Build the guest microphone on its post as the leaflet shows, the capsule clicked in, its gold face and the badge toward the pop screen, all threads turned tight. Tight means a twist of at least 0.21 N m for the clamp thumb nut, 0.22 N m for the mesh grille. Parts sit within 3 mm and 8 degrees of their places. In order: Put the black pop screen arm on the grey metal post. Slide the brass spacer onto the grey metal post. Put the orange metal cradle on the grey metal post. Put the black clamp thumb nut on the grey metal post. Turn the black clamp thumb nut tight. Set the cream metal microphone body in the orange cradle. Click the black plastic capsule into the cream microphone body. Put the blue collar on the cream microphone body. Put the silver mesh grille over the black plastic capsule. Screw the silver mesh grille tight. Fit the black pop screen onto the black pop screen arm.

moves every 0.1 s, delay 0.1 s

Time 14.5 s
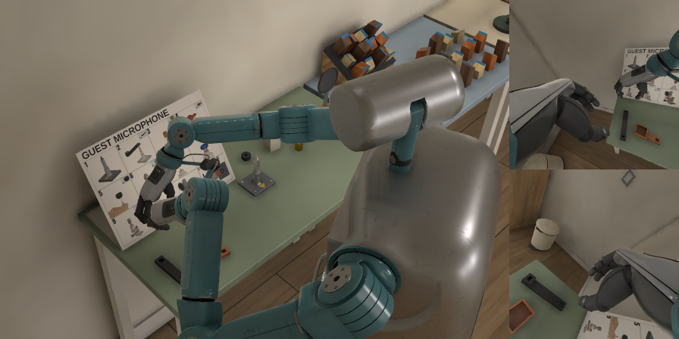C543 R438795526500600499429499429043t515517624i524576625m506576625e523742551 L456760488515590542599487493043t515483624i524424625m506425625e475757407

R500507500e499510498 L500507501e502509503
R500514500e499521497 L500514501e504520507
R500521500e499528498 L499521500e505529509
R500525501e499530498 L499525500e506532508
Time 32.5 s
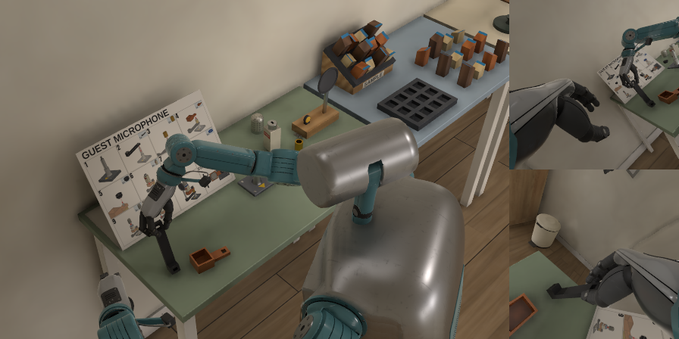C543 R436809527500600500429500430017t516527625i523557624m507563626e518783556 L428778450496590544546541421044t515483624i524424625m506425625e476785362

R500512500t499511497i500499499m499491496
R500516500t500512497m499490496
R500516500t500513497i500498499
R501520499t500517496i500497500m500489496
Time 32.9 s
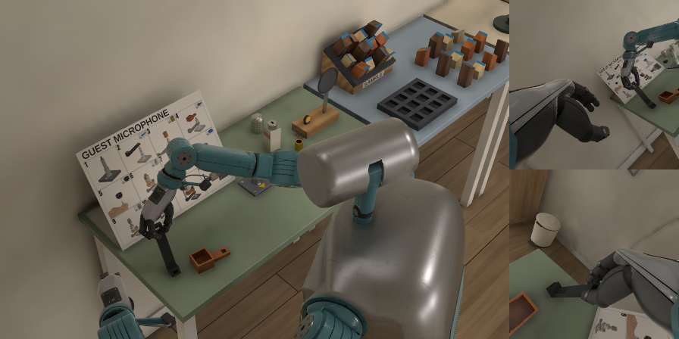C543 R436813527500600500429500430016t515528625i523556624m506562625e519785556 L428778450496590544546541421044t515483624i524424625m506425625e476785362

R500518500t500520495i500496499m499487495
R500516500t499517495
R500516500t499513496i500500499m499488495
R500517500t498509498i500503501m500490496
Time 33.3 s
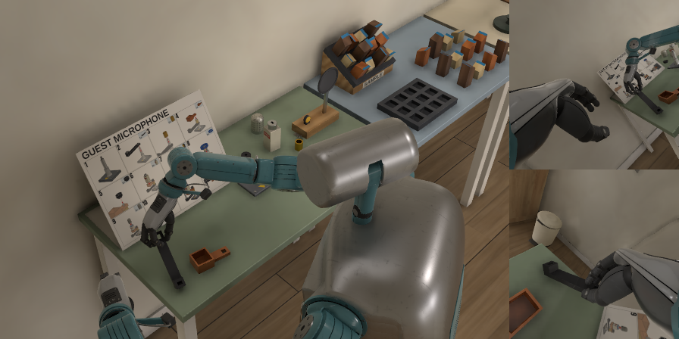C543 R436821527500600500429500430013t516530625i523553623m506564627e520788555 L428778450496590544546541421044t515483624i524424625m506425625e476785362

R500517500t498506498i500504501m501491496
R500516500t498505499i501505502m500492497
R500516500t499504499i501506502m500493497
R500516500501501500500
